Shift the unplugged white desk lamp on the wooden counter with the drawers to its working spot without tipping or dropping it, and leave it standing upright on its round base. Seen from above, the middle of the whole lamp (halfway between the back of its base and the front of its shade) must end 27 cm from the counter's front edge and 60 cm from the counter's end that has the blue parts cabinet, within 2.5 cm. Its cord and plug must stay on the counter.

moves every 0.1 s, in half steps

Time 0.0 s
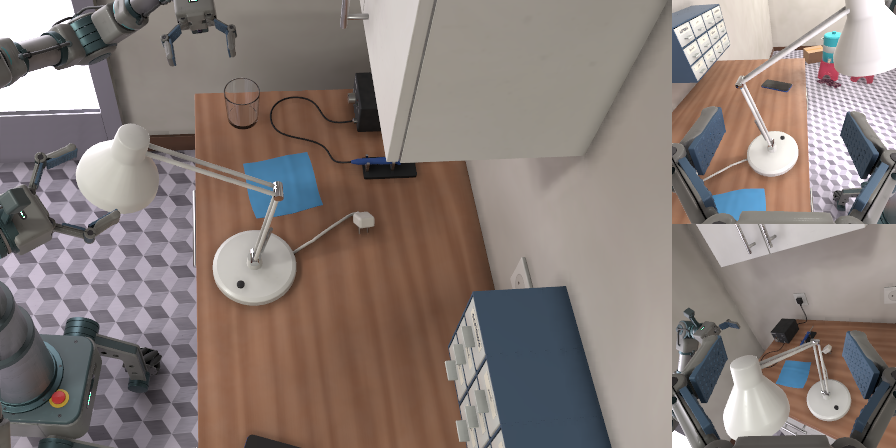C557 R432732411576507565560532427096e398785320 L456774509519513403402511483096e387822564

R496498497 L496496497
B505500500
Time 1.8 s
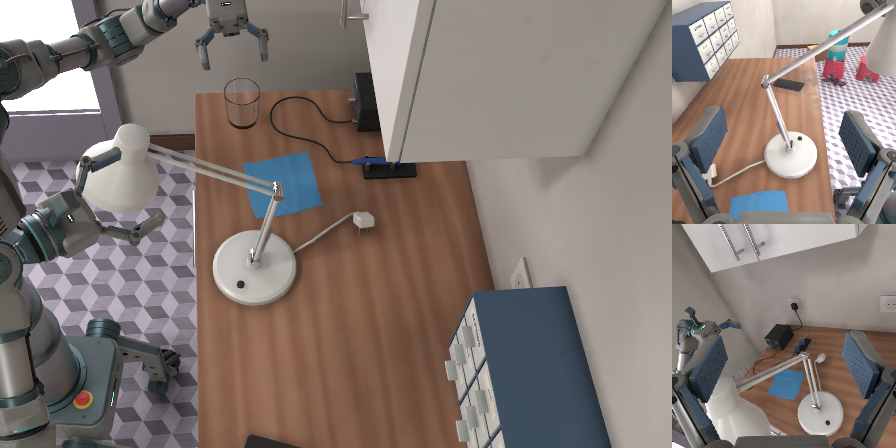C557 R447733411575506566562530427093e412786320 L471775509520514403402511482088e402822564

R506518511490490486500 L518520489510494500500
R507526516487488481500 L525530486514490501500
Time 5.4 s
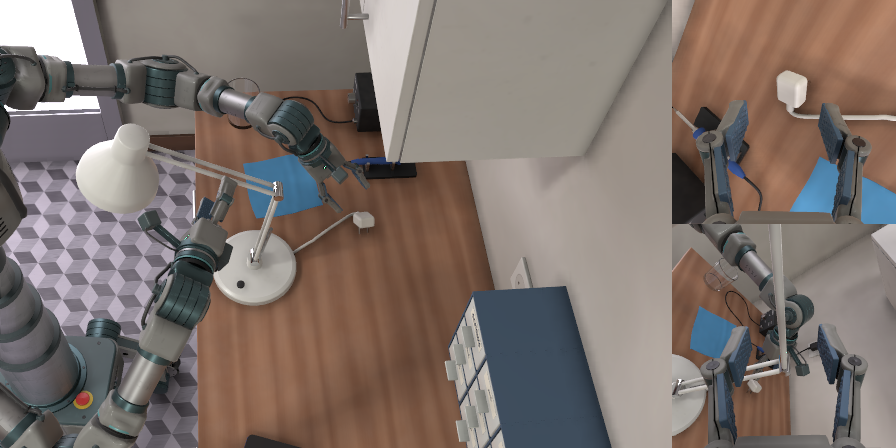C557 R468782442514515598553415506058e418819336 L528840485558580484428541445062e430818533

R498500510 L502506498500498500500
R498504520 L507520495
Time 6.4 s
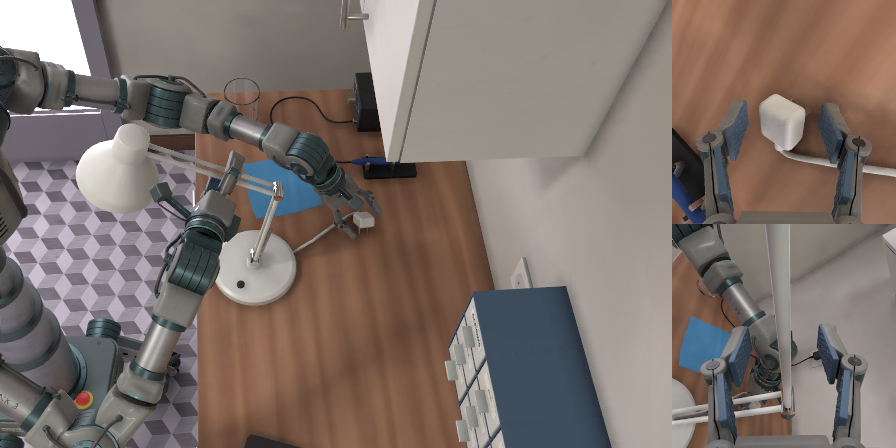C557 R469785457514515598553415506058e424820347 L537859482558580485430540441062e432821523

hold
R496498499500500500460 L496496499500500500471
R496498499500500500460
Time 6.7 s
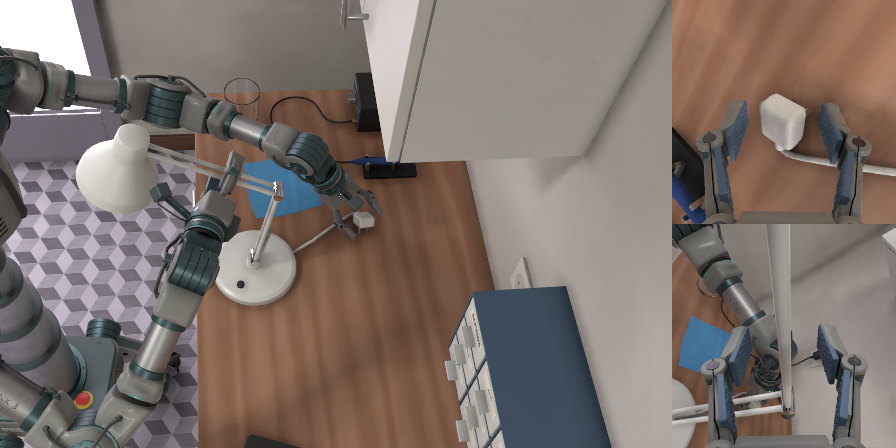C557 R469785457514515598553415506055e424820347 L537859482558580485430540441061e432821523

R498498500500500500460
R498496500500500500460
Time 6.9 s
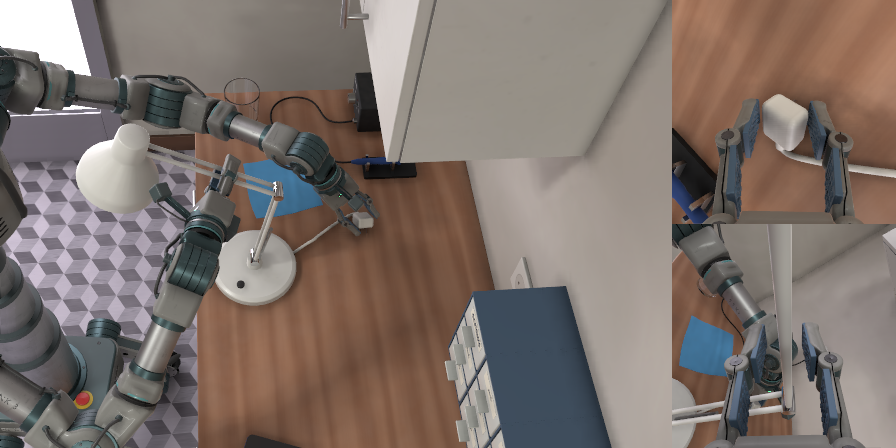C557 R469785457514515598553415506022e424820347 L537859482558580485429540441042e432821523

hold
hold
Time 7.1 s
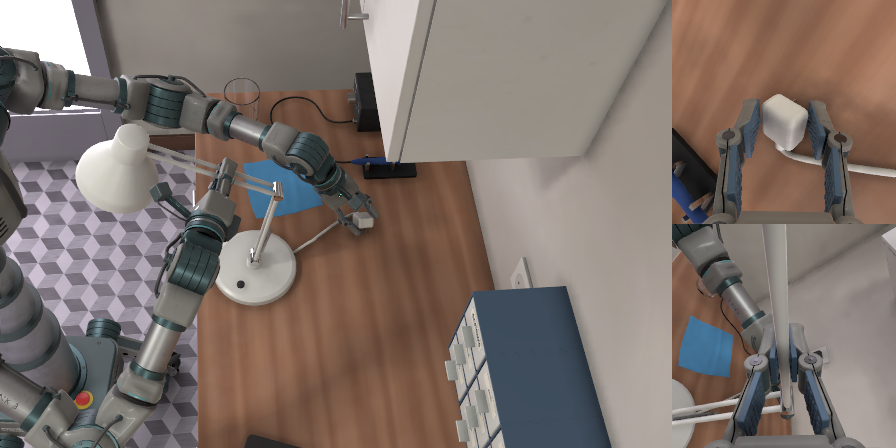C557 R470785457514515598553415506007e424819347 L537859482558580485429540441041e432821523

hold
R496490499 L498488500
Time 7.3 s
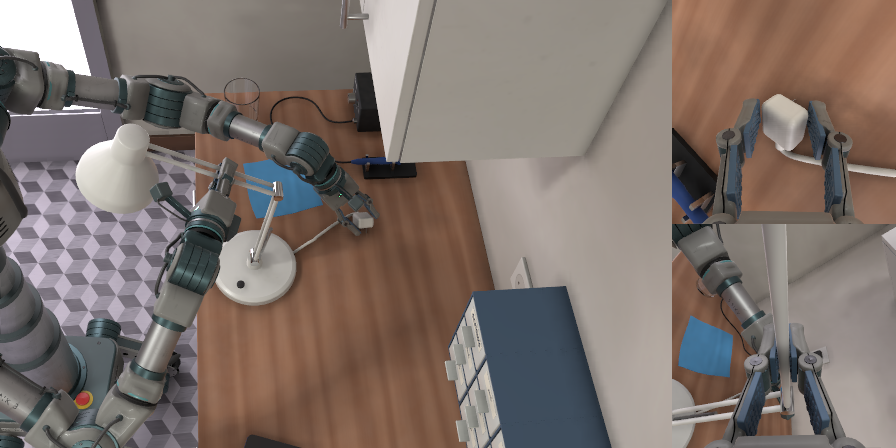C557 R470785457514515598553415506007e424819347 L537859482558580485429540441041e432821523

R496480499 L498478500
R496466499 L498466500
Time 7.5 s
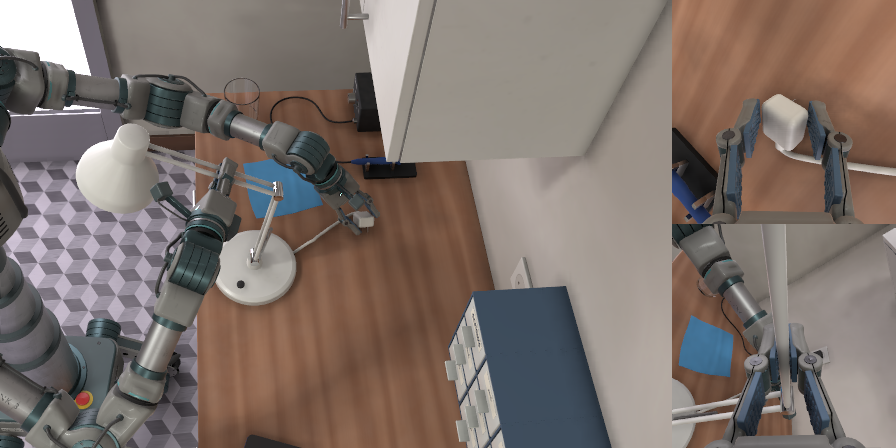C557 R470785457514516598553415506007e424819347 L537857482558580485429540441041e432821523

R494454499 L496464499
R492462497 L494472499
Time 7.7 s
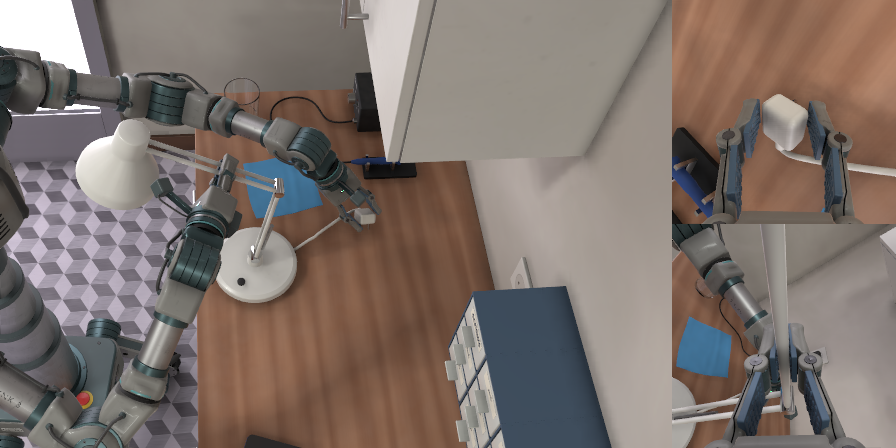C557 R470782457514516598553416506007e426817347 L538854482558580485429540441041e433819524

R492472497
hold
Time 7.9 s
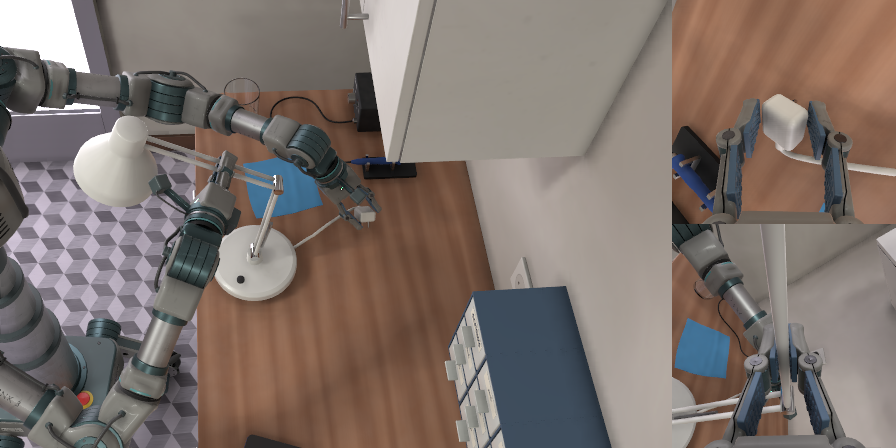C557 R470780457514516598553415506007e426816347 L537853482558580485429540441041e433819524

L496496499
hold
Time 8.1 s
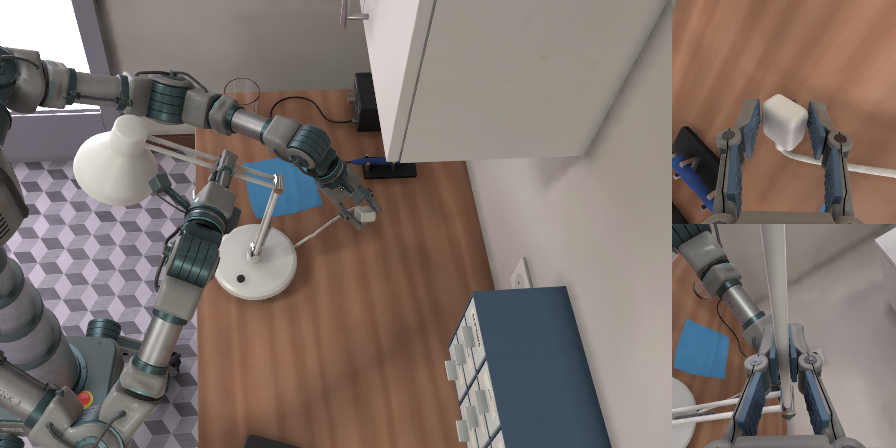C557 R470779457514516598553415506007e426816347 L538853482558580485429540441041e433819524

hold
R492488497 L492494499
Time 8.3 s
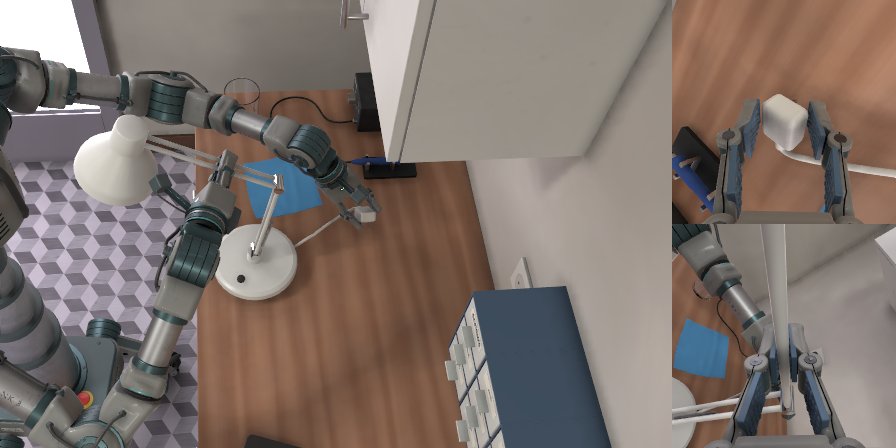C557 R470780457514516598553415506007e426816347 L538853482558580485429540441041e433819524

R491488496 L492492499
hold
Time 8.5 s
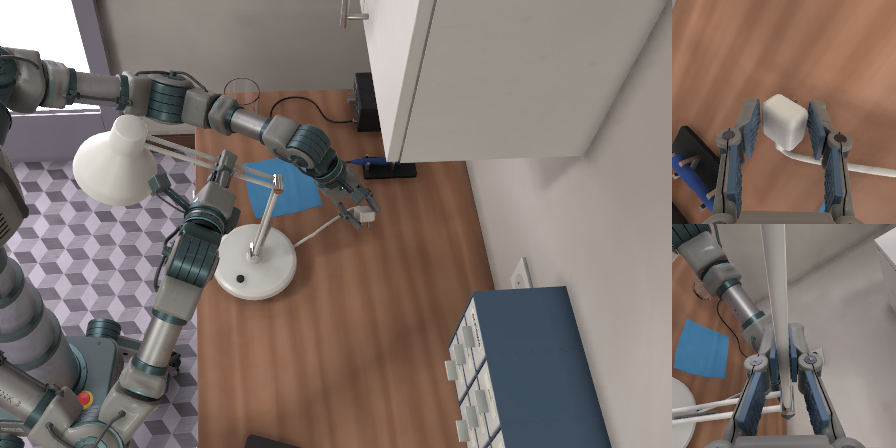C557 R469779457514516598553415506007e426816347 L537853482558580485429540441041e433819524

hold
hold
hold
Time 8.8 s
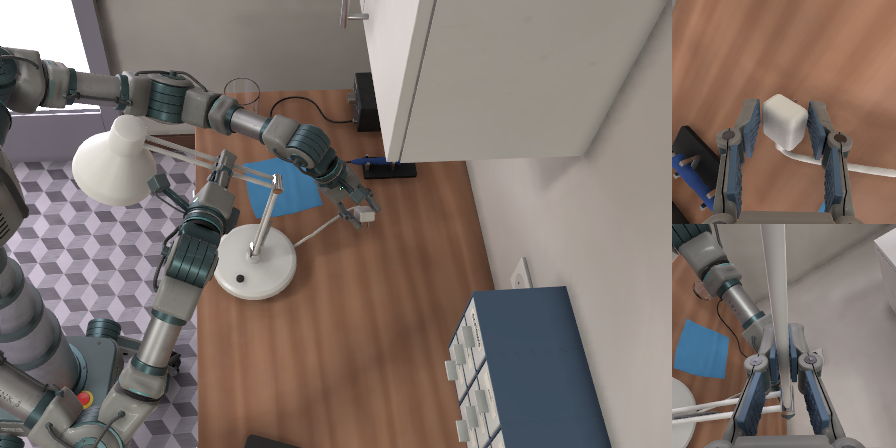C557 R469779457514516598553415506007e426816347 L537853482558580485429540441041e433819524

B506495503
B518487509
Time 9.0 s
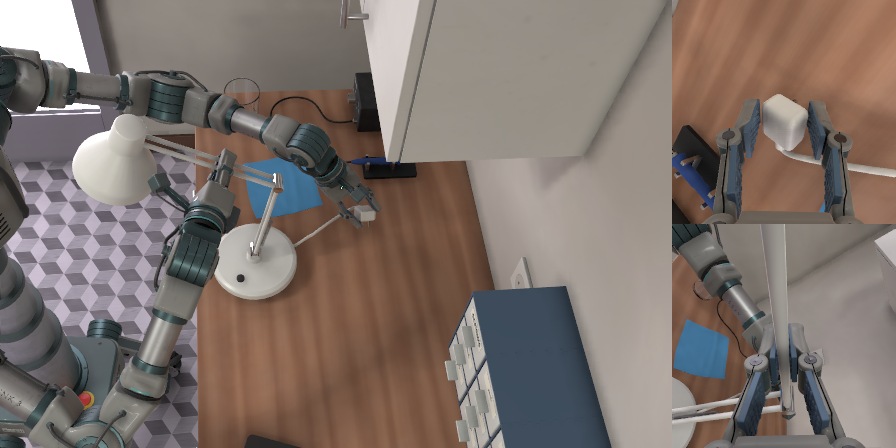C557 R470779458513516598553415507007e427816347 L538852482558580485430540441041e433819524

B530478515
B539472520
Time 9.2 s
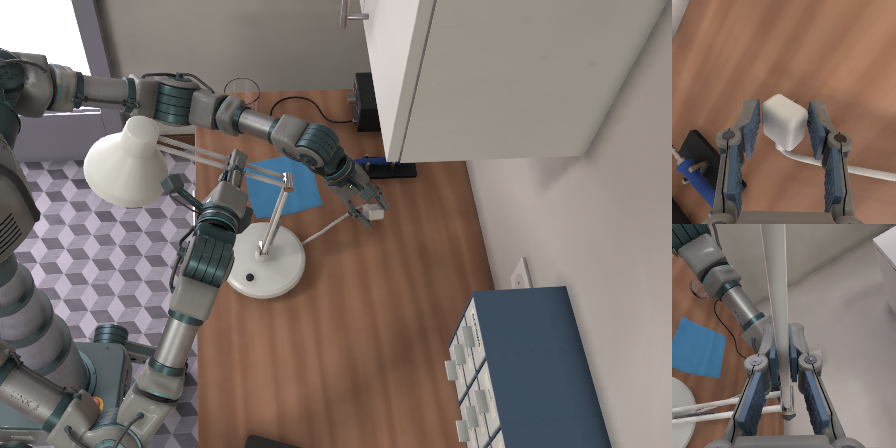C557 R474779457512516598553415507007e435816344 L542852483559580486431540439041e438819521

B545467523
B548465524
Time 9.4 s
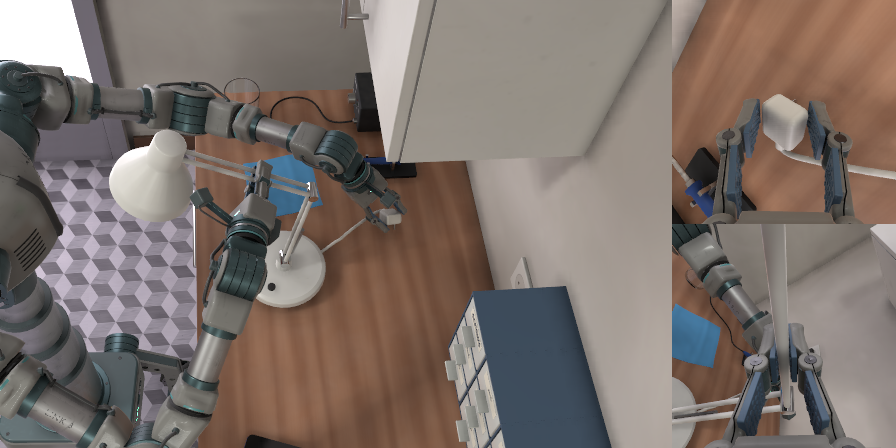C557 R487779451507516598553415509007e447816339 L553853480559580489433540437041e444819516

R493488493500500500500 B546467524
B541472521
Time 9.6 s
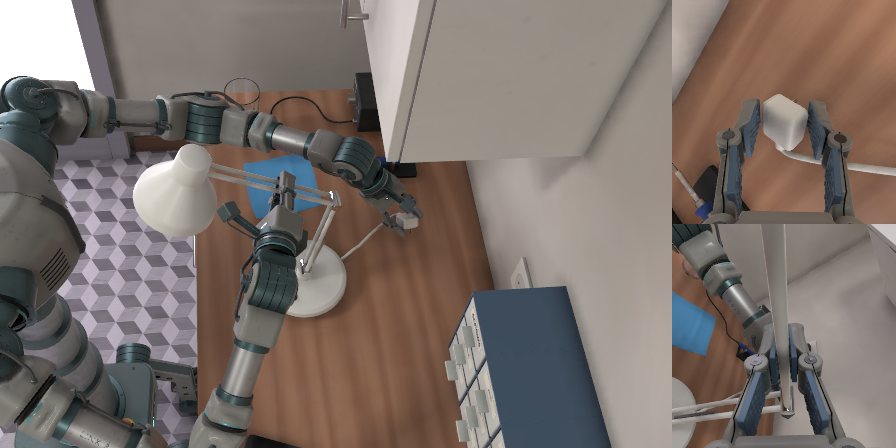C557 R497779447504516599552415511007e461816334 L561853478559580491436540435041e451819512

B532479516
B521487511
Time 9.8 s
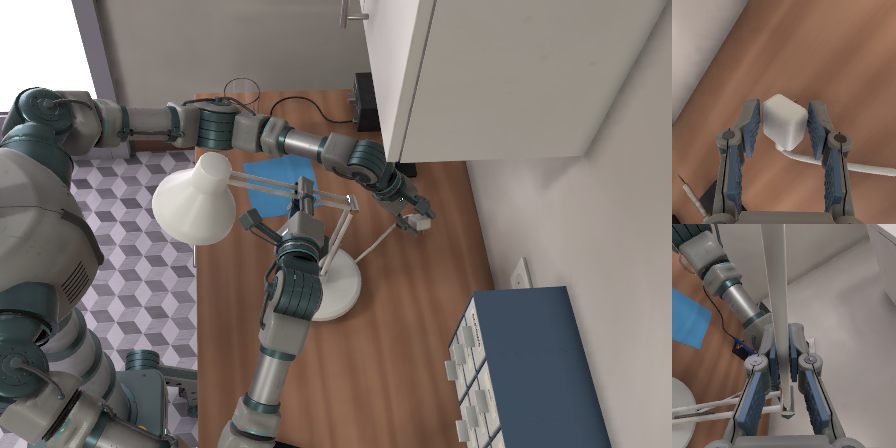C557 R502779445502515599552415512007e471815333 L566853478559580492437540434041e457819510

L488492510498500498500 B509495505
hold
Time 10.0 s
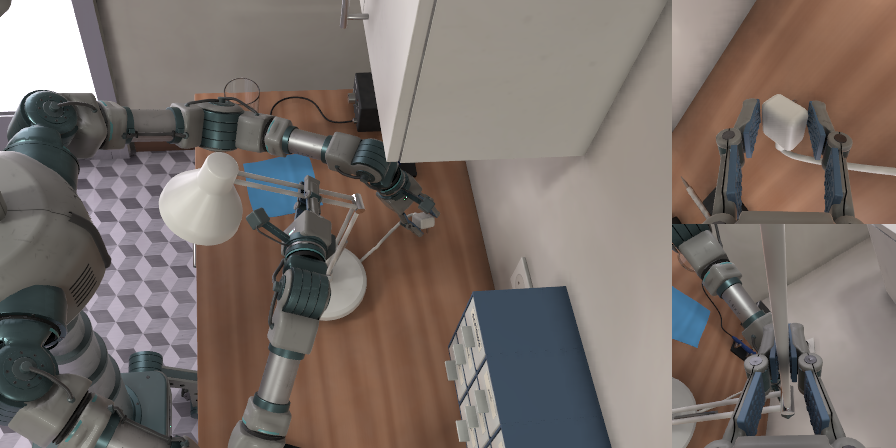C557 R505780446501516599552415513007e475815333 L568853479559580493438540433041e458819510

hold
hold
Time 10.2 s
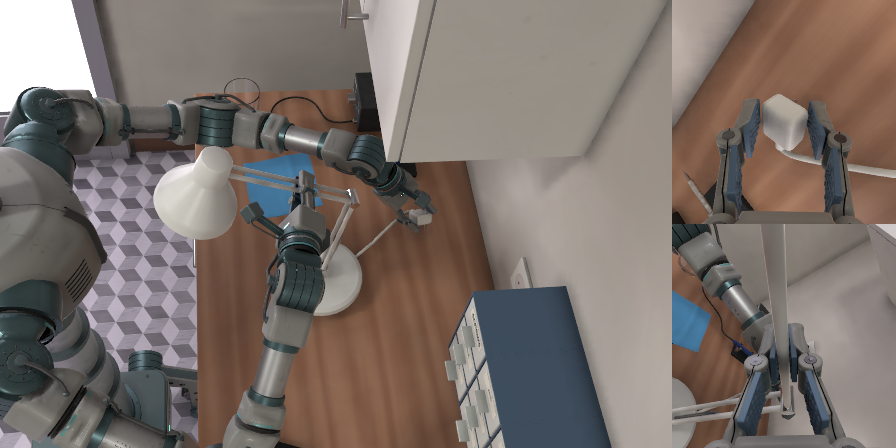C557 R502779448501516599552415513007e475815333 L566852481560580492438540433041e458819510

hold
hold
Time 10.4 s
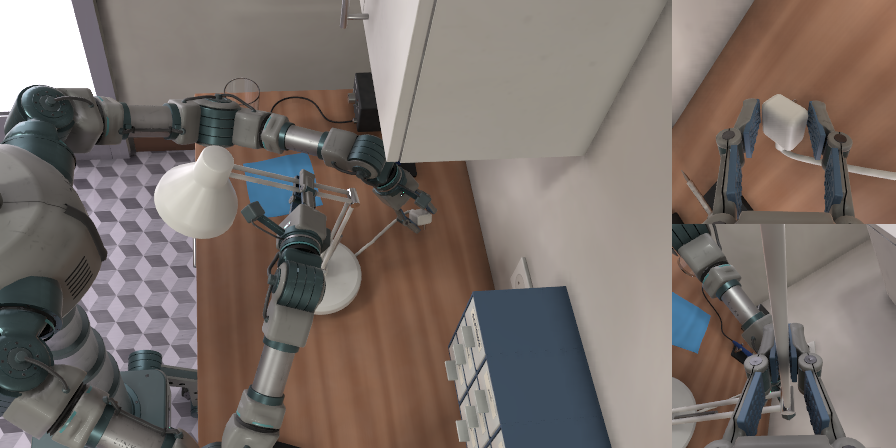C557 R503779448501515599552416513007e474816333 L567853481560580492438540433041e458819510

hold
hold
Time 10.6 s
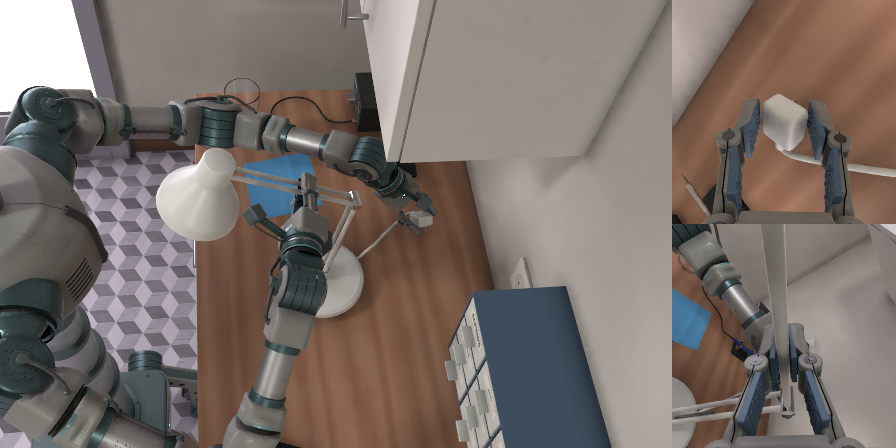C557 R503779447501516599552415513007e474816332 L567853480560580492438540433041e458819509

hold
hold
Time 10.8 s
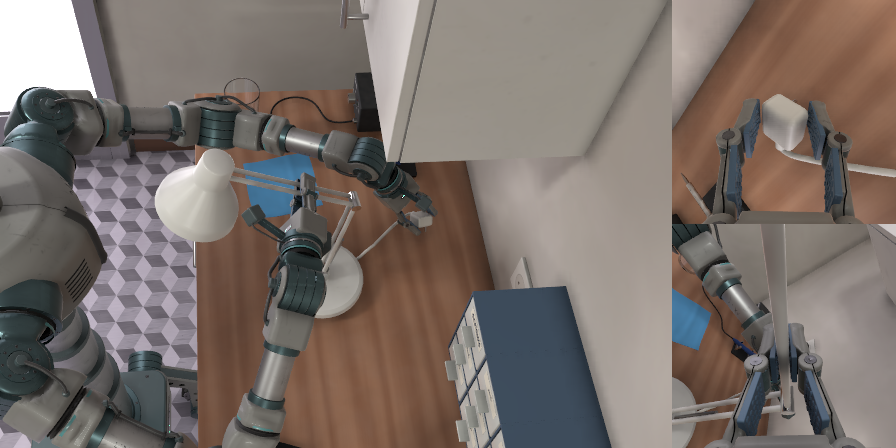C557 R503779447501516599552415513007e474816332 L567852480560580492438540433041e458819509

R503490496500498500500 L496496501500498500500
R512490490500496500500 L498494502500496500500
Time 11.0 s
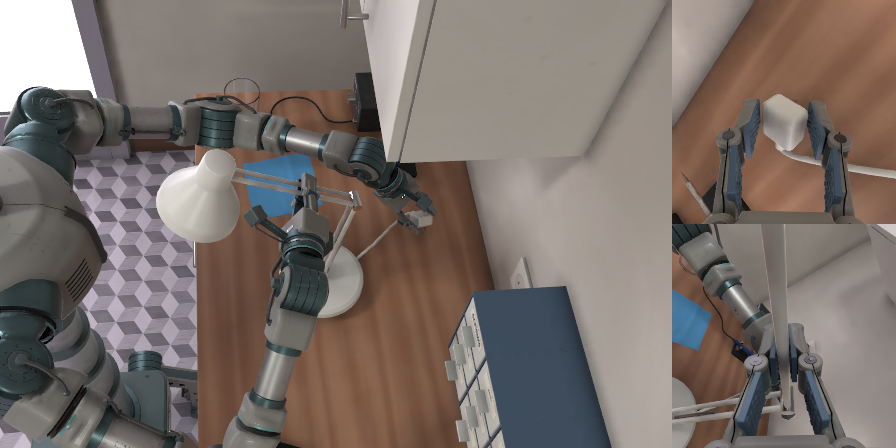C557 R504779447500516599552416514007e474816333 L567853480560580493438540432041e458819509

R528492483500492500500 L498494502500492500500
R541492477500488500500 L497494504500488498500
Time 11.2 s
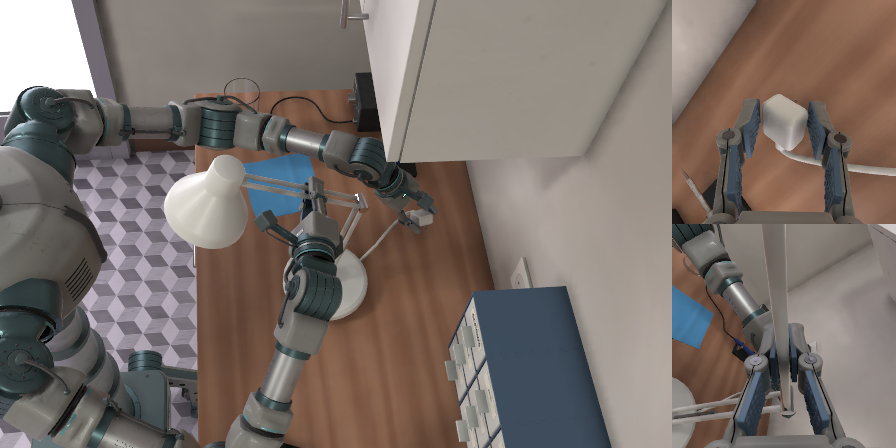C557 R508780445495516599552416516007e475816334 L567852481560580495441540430041e458819509

R556490470500484498500 L499494506500482498500
R568488463501482496500 L501494506500478500500
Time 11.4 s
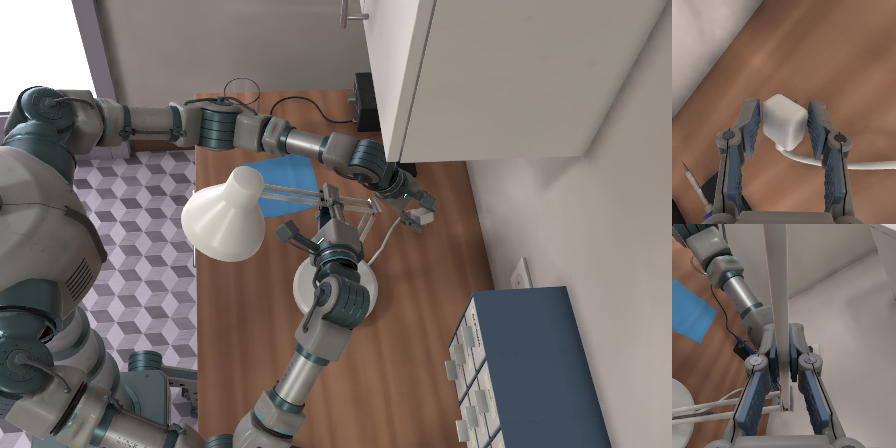C557 R515780441488517598551417520007e476815336 L568852482561580499446540426041e458819508

R572488462503480496500 L503494507500476500500
R568488463503480496500 L501494506500478500500
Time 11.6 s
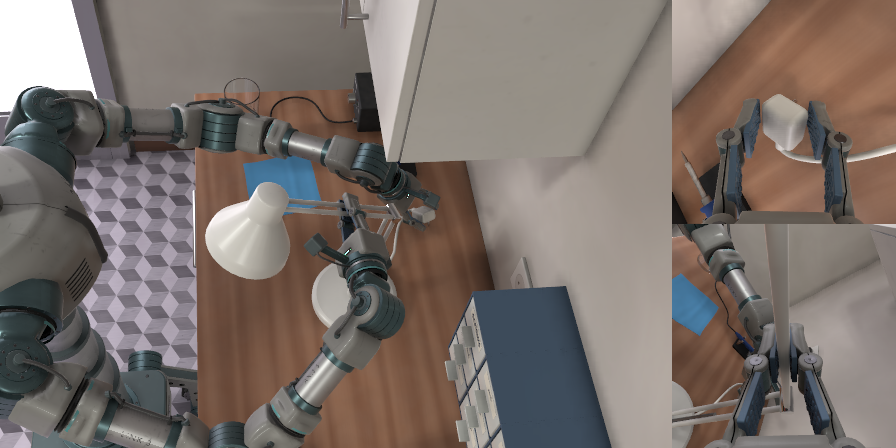C557 R523780437480517596548416525007e478812340 L569852483560580504452540422041e459819507

R559486468502482498500 L499496506500480500500
R545486476504486501500 L497496506500484500500
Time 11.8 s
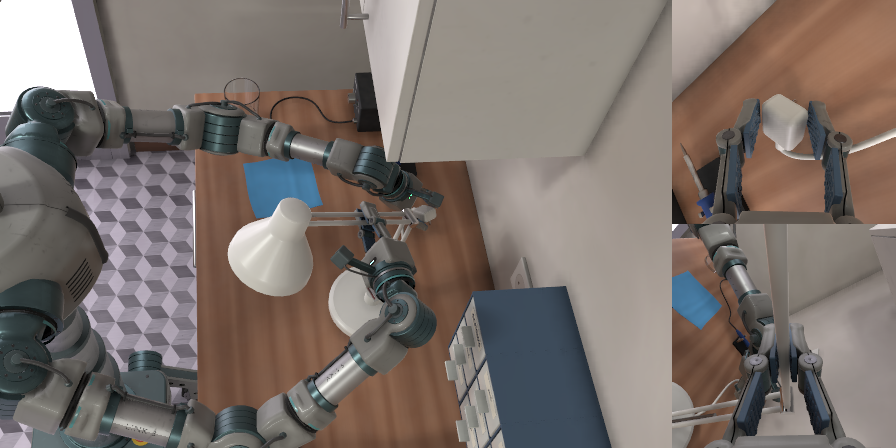C557 R530780434473516595546416528007e481808345 L570853484560580509458540419041e460818505

R527490485502492500500 L495498503500490500500
R512498492502496500500 L496502501500494500500
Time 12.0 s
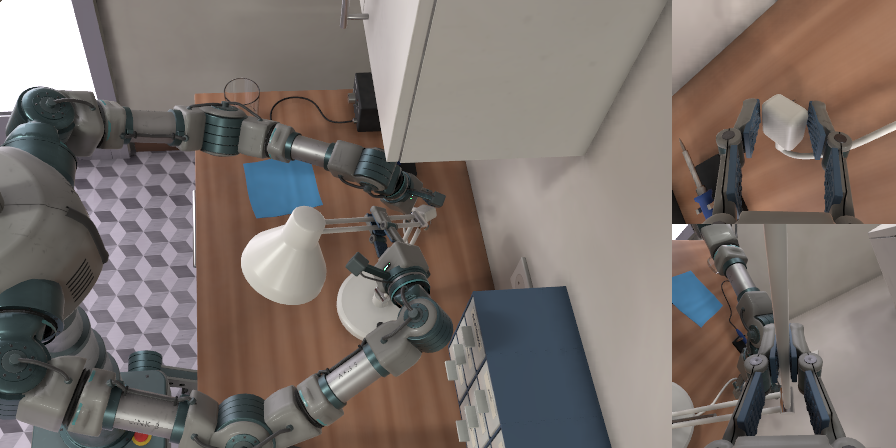C557 R533780432470516594545416529007e482804348 L570853484559580510460540418041e461818505

R499504496 L494510499e508492491
R494508499 L494514499e505492495
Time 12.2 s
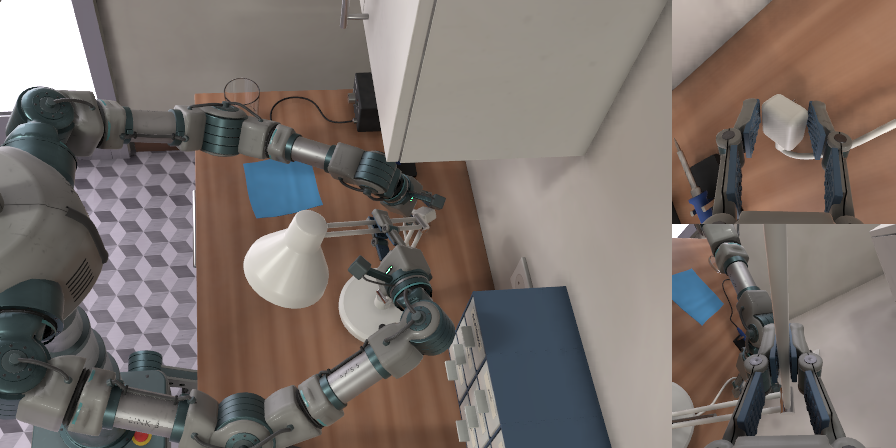C557 R534782432470516594546416529007e482804349 L570855484559580511461540417041e461818504

R492508499 L494512501e503496492
R492504499 L494510501
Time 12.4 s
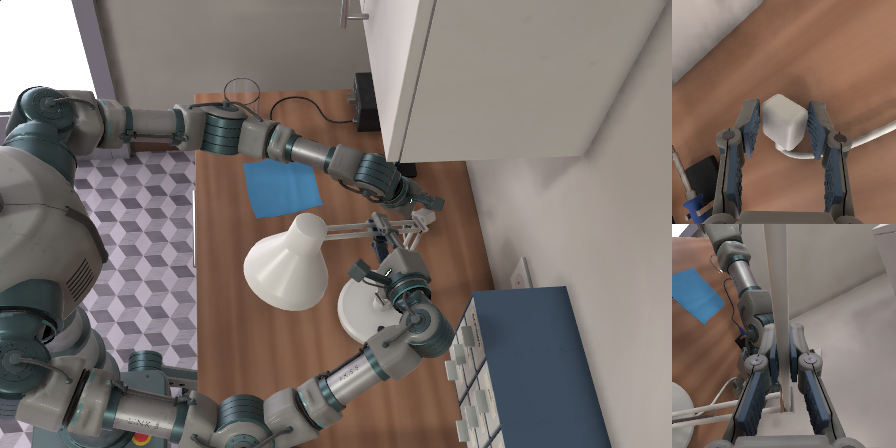C557 R534784432470516594546416529007e482805349 L570857484559580511461540417041e461818505

R492500499 L494506499
R494496499 L494500499
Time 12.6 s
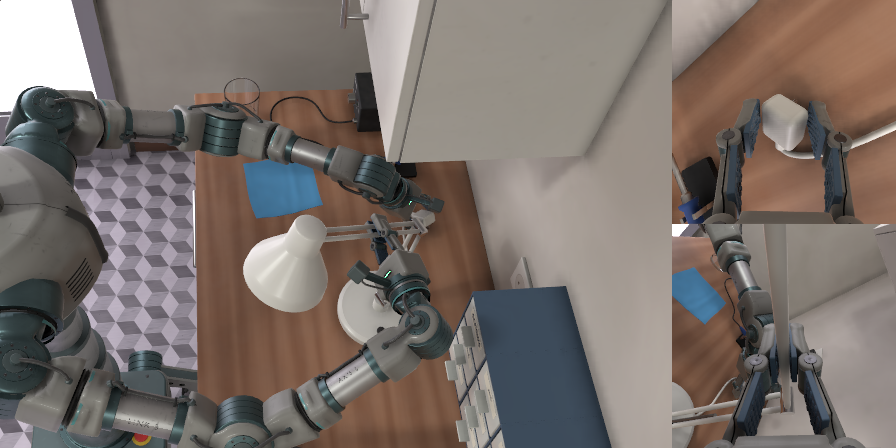C557 R534785432470515594546416528007e481806348 L570858484559580511461540417041e461818504

R494494499500500498500 L494496499
L494496499
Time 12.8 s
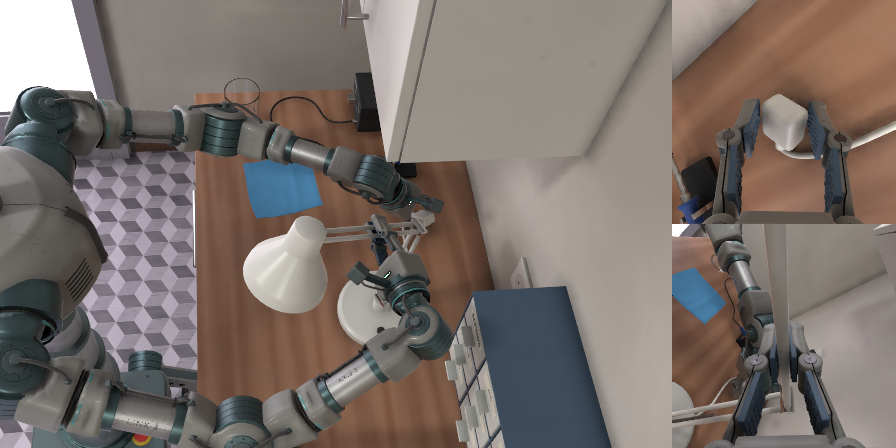C557 R534785432470515594545416528007e481806349 L570858484559580511461540417041e461818504

hold
hold
R495498503500500498540 L494494499500500500521
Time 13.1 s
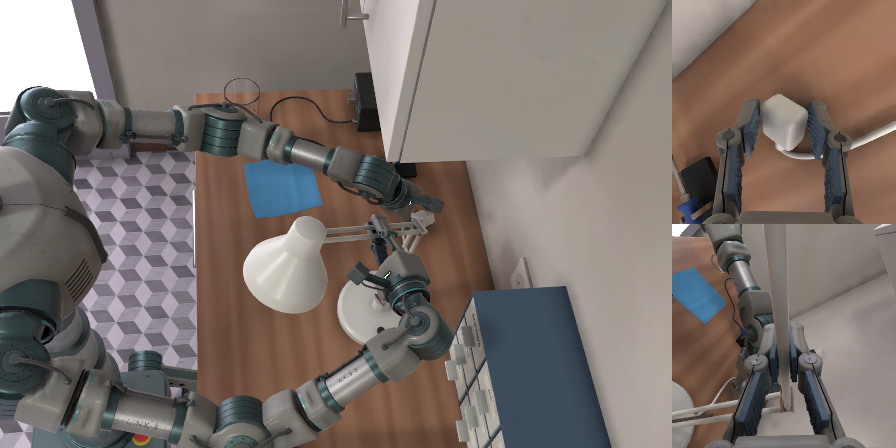C557 R534785432470515594545416528007e481806349 L570859484559580511461540417041e461818504

R493498503500500498540
R493502503498500500538
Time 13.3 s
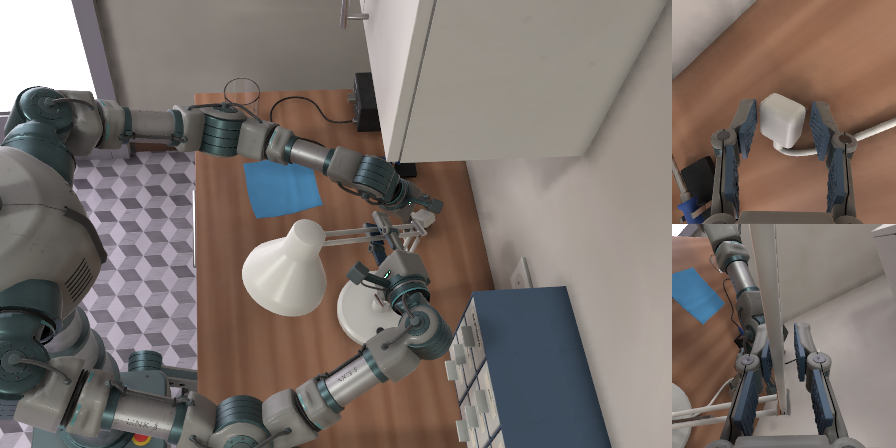C557 R533784432470515594545415528025e481806349 L569858484559580511461540417054e461818504

L498498502
hold
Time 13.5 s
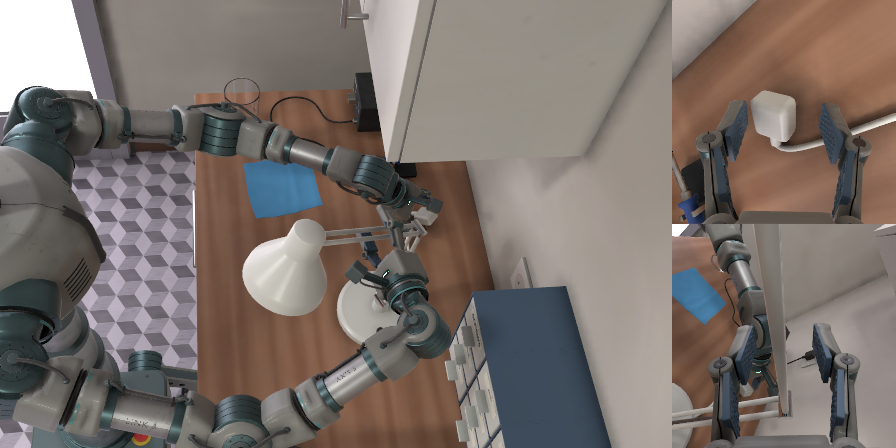C557 R533785432470516594545415528050e481806349 L569858484559580511461540417062e461818504

hold
R498498498 L496496499
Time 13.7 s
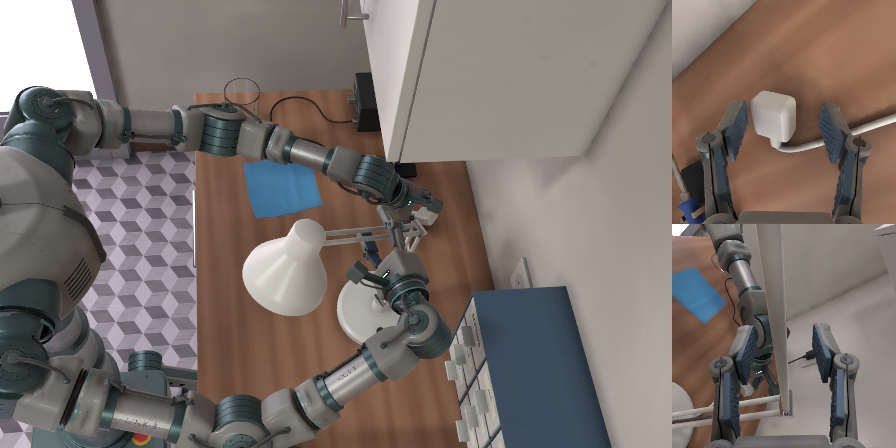C557 R533785432470516594545415529050e481806349 L569858484559580511461540417062e461818504

R500496490 L492488499
R504494480 L488476498
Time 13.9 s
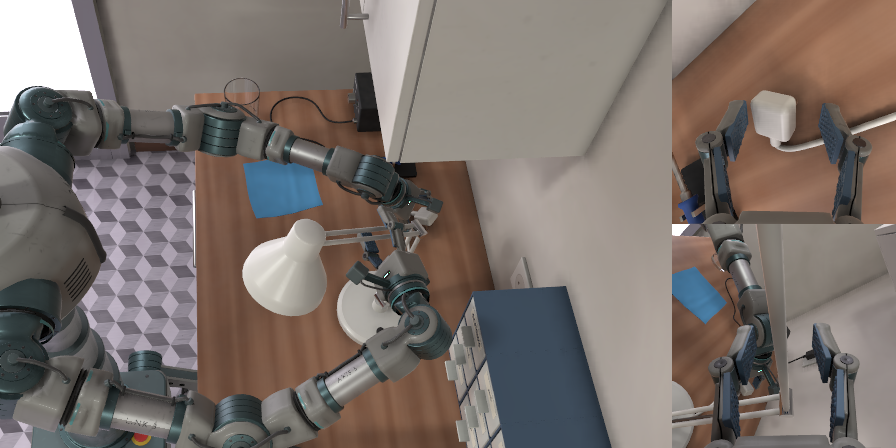C557 R534785432470516594545415529050e482806349 L569858484559580511461540417062e460818505

R507490459 L478458496
R511486439500500500540 L470440495
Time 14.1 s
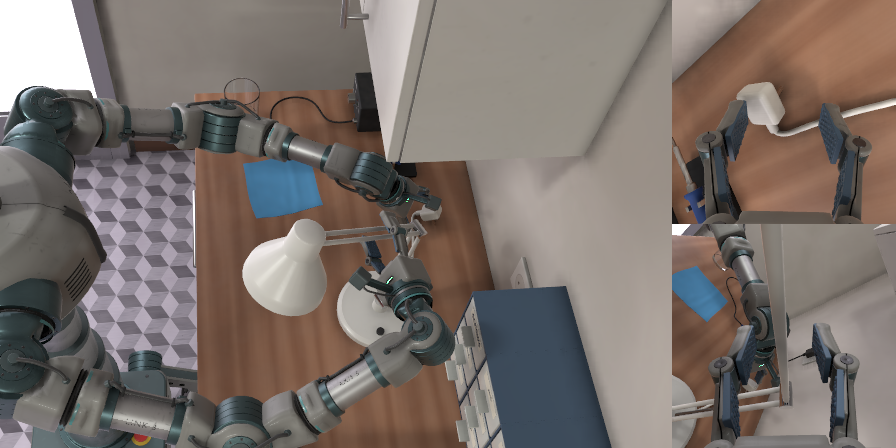C557 R535784428470516594545415529050e482805347 L567854484559580511461540417062e460818507

R510484421 L463424493
R506484412 L459416491500498500528
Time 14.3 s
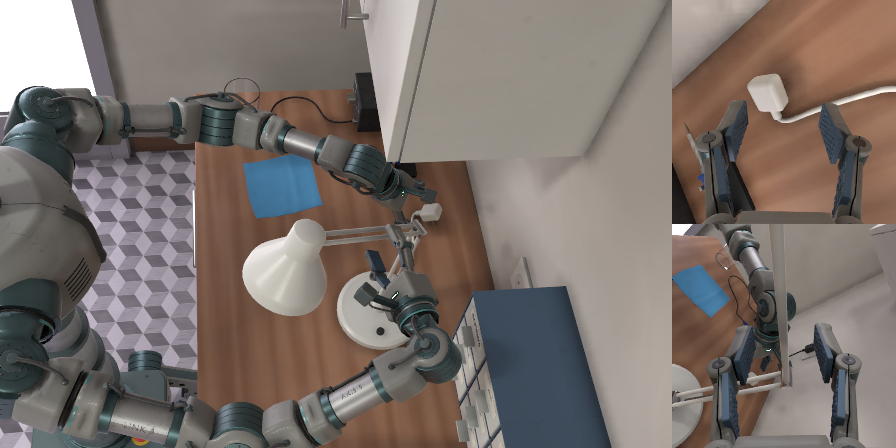C557 R536783422470516594545415529052e481803344 L565849483559580511461540417062e459816510

R499484416 L457422490
R492488430 L461436493500500500500
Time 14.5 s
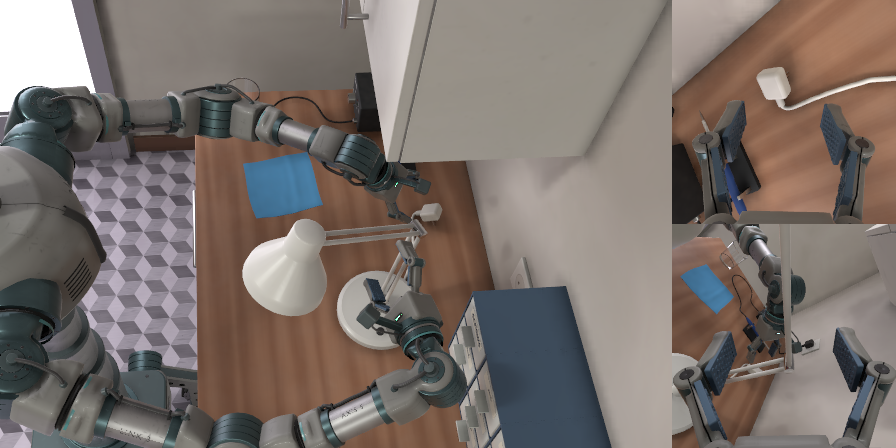C557 R537782411470516594545415529090e481802339 L559839482559580511461540417071e458814513

R490490452 L470456497
R493492472 L480472498
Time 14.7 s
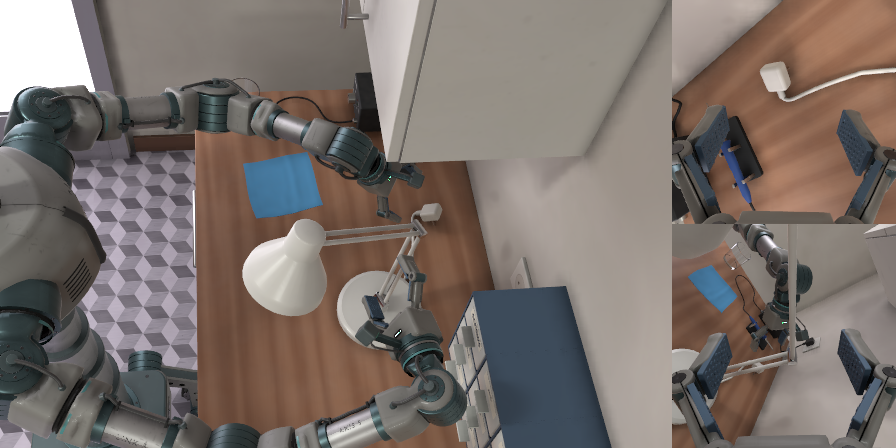C557 R537781405470516594545415529090e480802336 L556835481560579511461541417091e457813515

R496496489 L490484500
hold
